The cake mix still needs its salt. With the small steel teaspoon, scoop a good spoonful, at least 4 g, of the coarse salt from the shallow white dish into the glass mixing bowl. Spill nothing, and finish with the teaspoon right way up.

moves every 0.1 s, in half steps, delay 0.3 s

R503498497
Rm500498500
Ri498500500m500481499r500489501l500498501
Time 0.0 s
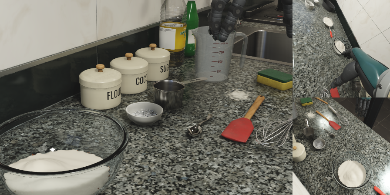C522 R543534395500600500403500477096t515488623i521606624m504606625r487607622l472604602e616481468

R502500499i496500500m500456485r500458494l502476507
Ri495500500m502445462r502437467l506446496
Rm502459456r503449447l507439468
Ri498500500m502483469r502477457l505462455
Rl501489465
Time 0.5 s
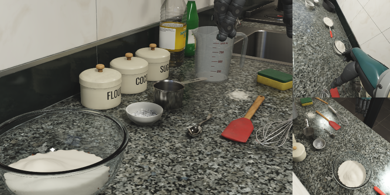C522 R543534395500600500403500477085t515488623i518605624m504572617r487577620l473589608e616481468

Rm500499494r500500496l500500486
Ri500499500m500500496r500501495l500501494
R503504503500502500500t500506501i500494501m500500497
R503514514500506500500t500511501i500489501
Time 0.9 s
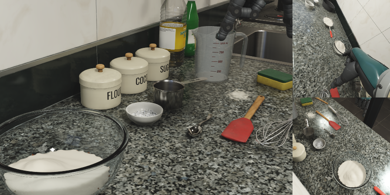C522 R543534395500600500403500477072t515488623i516605624m506544578r490539571l478538564e616481468

R501530532501514502500t500512501i500486498
R500546551501520502500t500511499i499486492
R499552560501524502500t500511494i500486485
R498552558501524502500t500512485i501489485
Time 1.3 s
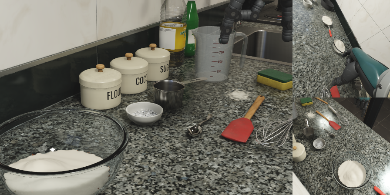C522 R543536398500600500402499481059t515496624i516596625m506544575r490540566l478539560e617483469

R496550553501522502500t500511484i501490491
R497554555503524501500t500509488i501490497e507688497
R497560561503526501500t501511495i501489500e524642485
R500560568503528501500t502510498i501495500
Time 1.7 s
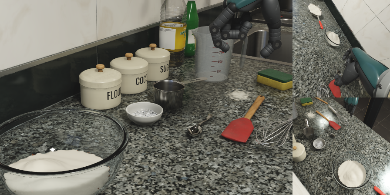C522 R542547411498600500400498498033t516512615i516577609m506544575r490540566l478539560e620504475

R499562571503530501500t502511500i501495500
R498564573503530501500t501505500i500499499
R497564572503528501500t499498499i501494498m500500498r500500499l501500499
R498562569503526501500t499496500i500498500m500500499r501500500
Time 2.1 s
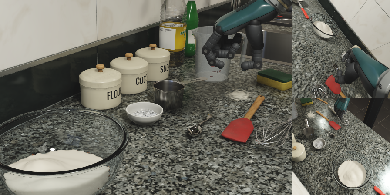C522 R541561425498600499402498518016t517524606i517567608m506544575r490540566l478539560e625538473

R497560565503524501500t500501500r501500500
R499558554503518501500m500500501r500500501
R499554543501510502500t501505500r499500500e529520491
R499550532501504502500t501506497i501493497m500500499r499500499l500500499
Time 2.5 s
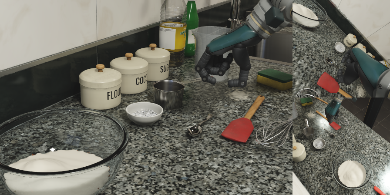C522 R540575441498600501408497538013t517525606i518563607m506544573r490540566l479539559e633550470

R501546525t500501500i499500500m500500501r499500500l500500501
R502534516i500501500m500500501r500500501l500500501
R500520511t500498501r500500501
R501508504
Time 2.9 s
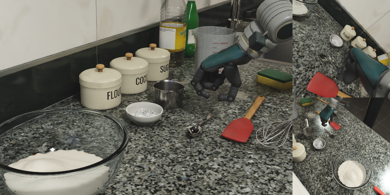C522 R539587450497600501410497544005t518531605i518561607m506544573r490540566l479539559e639555468

R502502499
hold
hold
hold
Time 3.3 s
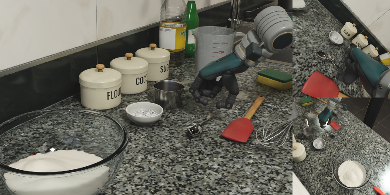C522 R539591452497600501410497544008t518530606i518564607m506544574r490540567l479539560e641557467

hold
hold
R503496497
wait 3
R502504499
R501512502
R498520505500502500500
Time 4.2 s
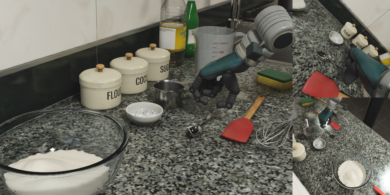C522 R539591452497600502410496544008t518530606i518564607m506544574r490540567l479539560e641557467

R496526508
R496528506
R499524503
R500518500
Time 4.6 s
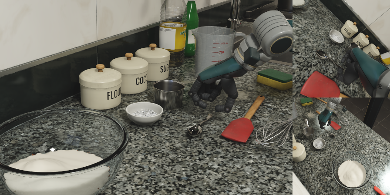C522 R539594453497600501411497545009t518530606i518564607m506544574r490540567l479539560e642558466

R502514499
R502508499
R501504497
R501502497
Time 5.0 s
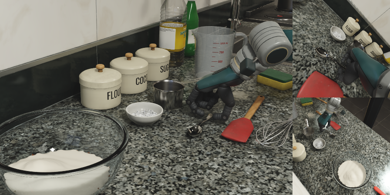C522 R538600454497600502411497545009t518530606i518564607m506544574r490540567l479539560e642560465

hold
R502500499
hold
hold
hold
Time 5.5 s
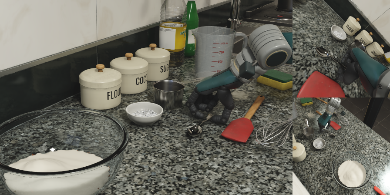C522 R538601454497600502411497545009t518530606i518564607m506544574r490540567l479539560e642560465

Rt500505500i500496500
R503496497
Ri500496500
Rt500502500i501495500
hold
Rt500502500i501495500
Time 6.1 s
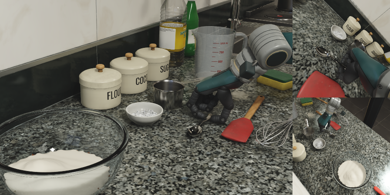C522 R538601454497600502411497545003t518534606i518561608m506543574r490540567l479539560e642560465

Rt500502500i500495500
Rt500502500i500495500
Rt500499499i500499499r500500499
Rt500502498i500497498m500500498r500500498l500500498
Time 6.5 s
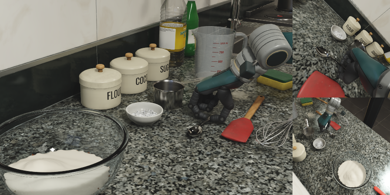C522 R538601454497600502411497545000t518536606i519555608m506543574r490540567l479539560e642560465

R502500499t500505496i501496496m500500497r500500497
Ri501496497m500500497r500500497l501500497
Rt501506497i501495497m500500497r500500497
Rm500500497r500500497l501501497
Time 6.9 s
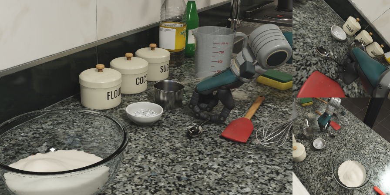C522 R538601454497600502411497545000t518535606i519554608m506543573r490540565l478539559e642560465

Rm500500497r500500497
Rm500500497r500500497l500500498
Rm500500497r500501497l500500498
R501494497500502500500
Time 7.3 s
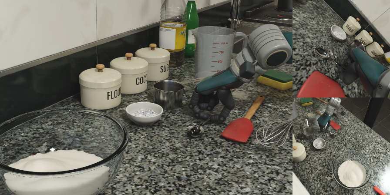C522 R538601454497600502411497545000t518535606i519554607m506544569r490540562l479540556e642560465

R501486497m500500497r500501497l500501498
R501478497500504500500
R501470497500508500500
R501464497500510500500m500501498r500501499l500501499
R501462497502512499500
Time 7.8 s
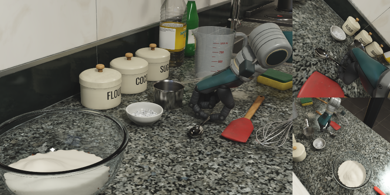C522 R538599454497600501411497546000t518535606i519554608m506544566r490541558l478540553e642560465

R500466496502516499500
R498472494500522500500r500502499
R497480493499528498500
R497486491499532498500
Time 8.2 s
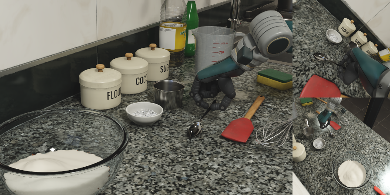C522 R538592454497600502415497552000t518535606i519554607m506545563r490542557l478542551e639559465

R497488491500534500500e461500493
R498490490499534498500
R497490491499534498500
R497490491499534498500
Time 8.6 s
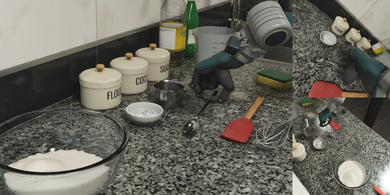C522 R537588452498600502427497568000t518535606i519554607m506545563r490543556l478542551e632560464

R498490490499534498500
R499490492501536497500
R497490491501536497500t500503499i501497499e458504479
R496490489499532498500t499499502i500500502m500499512r500497510l501497508e460476500
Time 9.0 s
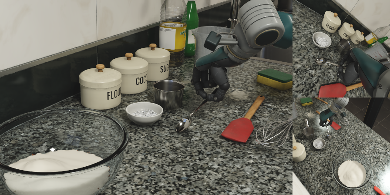C522 R536586451500600501447499585000t518535606i519554608m506545563r490543556l478542551e623561461

R497492493500520500500t499502502e474468512
R501496497t499503501
Rt500504500
R504498499500500500500t500501499i500498499
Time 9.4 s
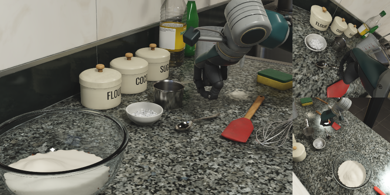C522 R535584448502600501471499596000t518539605i520551606m506544565r490542558l478541553e614560458

R504502500500496500500t501498499i500500499
R506508504501488502500t500494501i499506499
R511514511501478502500t500492500i498511500
R516518513501472502500t500492501i499511501
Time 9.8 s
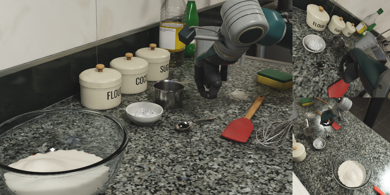C522 R535584448502600501474499597000t517540607i519552608m506544574r490540566l479539559e613558459

R518522515501468502500t500495500
R516522515501468504500
R513522512501470504500
R512524510501474502500
